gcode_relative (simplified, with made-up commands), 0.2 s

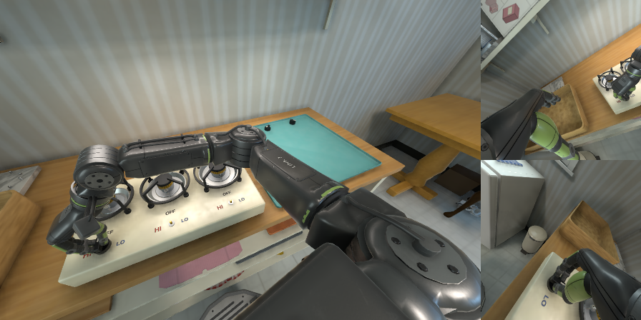R 389 173 958, -1 1 -100, 11 99 1, 6, tips 15 35 124, 24 57 125, 6 56 125, -10 43 56, -22 42 51. L 303 388 1289, 0 0 -100, -100 0 0, 96, tips 15 12 123, 21 -106 124, 4 -106 125, -13 -107 122, -28 -104 102. Base. Head -32 43. Camera 91 -41 1360, 62 -38 -68, -52 -85 0

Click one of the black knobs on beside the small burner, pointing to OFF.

T1 G91 G1 X0.8 Y-0.3 Z-1.5 A0.0 B0.0 C0.0 S0.0
T2 G91 G1 X0.3 Y0.3 Z-0.2
